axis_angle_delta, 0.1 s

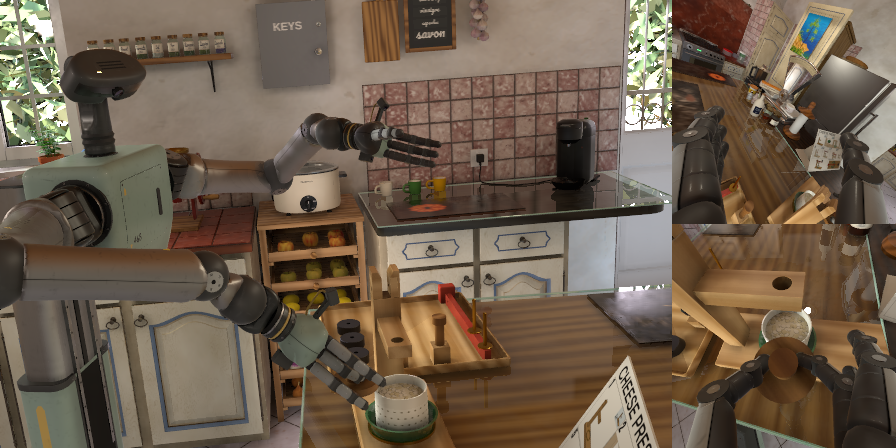R 601 -279 147, 66 33 -67, 43 -90 -1, 24, tips 0 -23 144, 23 78 145, 0 19 146, -23 78 145. L 694 147 456, 85 -51 -7, -44 -78 44, 126, tips 0 76 145, 23 -74 147, 0 -74 147, -23 -74 147. Base. Camera 774 -1299 675, -17 95 -26, 98 16 -7

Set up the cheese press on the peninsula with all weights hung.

right position: 2.0 0.8 -0.2; gripper: 1.0; thumb: 0.0 2.2 -0.9; index: 0.0 0.1 0.0; middle: 0.0 -3.3 -1.7; ring: 0.0 0.0 0.0
left position: 0.0 0.0 0.0
base: 0.0 0.0 0.0
